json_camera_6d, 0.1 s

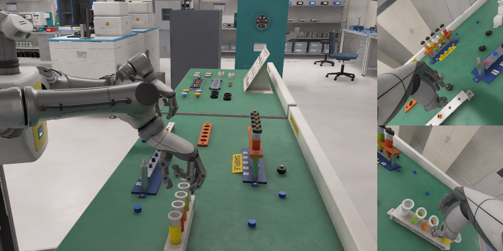R -18 142 855, 0 94 33, 99 4 -13, 41, tips 14 22 134, 26 79 135, 6 79 135, -11 44 71. L -101 -44 1451, 0 95 32, -95 -9 29, 24, tips 15 -30 134, 26 -71 135, 7 -71 136, -11 -43 72. Base. Camera 567, 0 -94 -33
{"right": {"position": [-0.018, 0.142, 0.855], "rotation": [0.135, -0.328, 0.935, 0.991, 0.042, -0.129], "gripper": 0.041, "thumb": [0.014, 0.022, 0.134], "index": [0.026, 0.079, 0.135], "middle": [0.006, 0.079, 0.135], "ring": [-0.011, 0.044, 0.071]}, "left": {"position": [-0.101, -0.044, 1.451], "rotation": [-0.308, 0.302, -0.902, -0.951, -0.095, 0.294], "gripper": 0.024, "thumb": [0.015, -0.030, 0.134], "index": [0.026, -0.071, 0.135], "middle": [0.007, -0.071, 0.136], "ring": [-0.011, -0.043, 0.072]}, "base": [0.000, 0.000, 0.000]}

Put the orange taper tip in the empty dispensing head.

{"right": {"position": [-0.018, 0.142, 0.855], "rotation": [0.135, -0.327, 0.935, 0.991, 0.042, -0.129], "gripper": 0.041, "thumb": [0.014, 0.022, 0.134], "index": [0.026, 0.079, 0.135], "middle": [0.006, 0.080, 0.135], "ring": [-0.011, 0.043, 0.071]}, "left": {"position": [-0.098, -0.035, 1.502], "rotation": [-0.204, 0.320, -0.925, -0.979, -0.063, 0.194], "gripper": 0.024, "thumb": [0.015, -0.031, 0.134], "index": [0.026, -0.071, 0.135], "middle": [0.007, -0.072, 0.136], "ring": [-0.011, -0.043, 0.072]}, "base": [0.000, 0.000, 0.000]}
